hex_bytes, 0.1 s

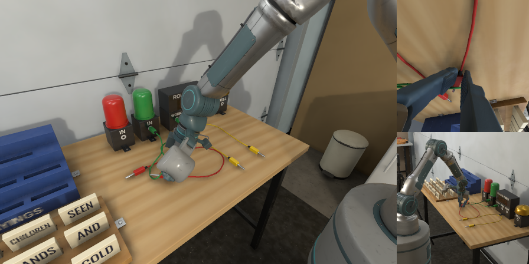R -69 449 444, -33 94 -12, 2 -12 -99, 13. Base. Camera 471, 2 55 84, 100 -4 0

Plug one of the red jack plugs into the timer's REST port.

8BA77D7498287F4874FFF800800800
